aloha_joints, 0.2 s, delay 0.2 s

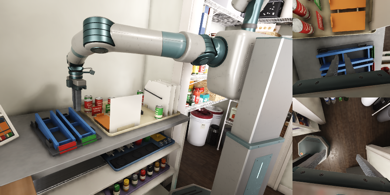R joints 21 109 -54 139 -102 56 -140, 277 -497 143, 0 0 -100, 0 -100 0, 128. L joints 51 95 -72 88 -86 69 106, 384 740 116, 1 0 -100, -92 -40 0, 22. Torso joints 763. Base. Camera -527 752 467, 87 -40 -29, -39 -92 10
[0.892, 1.657, -1.250, 1.537, -1.497, 1.211, 1.858, 0.18, 0.371, 1.909, -0.934, 2.428, -1.774, 0.983, -2.437, 1.00, 0.763, 0.000, 0.000, 0.000]

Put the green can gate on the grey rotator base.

[0.939, 1.515, -1.154, 1.639, -1.619, 1.357, 2.070, 0.18, 0.372, 1.909, -0.935, 2.428, -1.774, 0.982, -2.438, 1.00, 0.763, 0.000, 0.000, 0.000]
